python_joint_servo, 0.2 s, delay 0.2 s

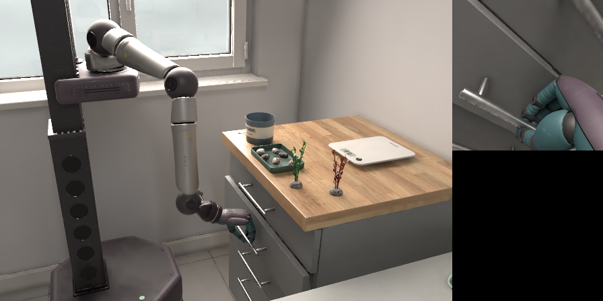R joints 58 107 -15 60 -50 -60 16, 401 -426 25, 36 -14 -92, 92 -13 38, 0, tips 14 35 124, 20 44 121, 4 44 123, -13 50 123, -29 54 110. Torso joints 785. Camera -49 -1460 823, 31 86 -40, 94 -34 0
arm.servo_j([1.009, 1.864, -0.256, 1.042, -0.876, -1.056, 0.287])
arm.gripper.move(0.000)
arm.move_thumb(0.014, 0.035, 0.124)
arm.move_index(0.020, 0.044, 0.121)
arm.move_middle(0.004, 0.044, 0.123)
arm.move_ring(-0.013, 0.050, 0.123)
arm.move_little(-0.029, 0.054, 0.110)
torso.move(0.785)

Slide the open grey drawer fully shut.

arm.servo_j([0.977, 1.860, -0.234, 1.018, -0.859, -1.010, 0.313])
arm.move_thumb(0.019, 0.068, 0.108)
arm.move_index(0.020, 0.038, 0.118)
arm.move_middle(0.005, 0.040, 0.120)
arm.move_ring(-0.011, 0.042, 0.119)
arm.move_little(-0.027, 0.048, 0.108)
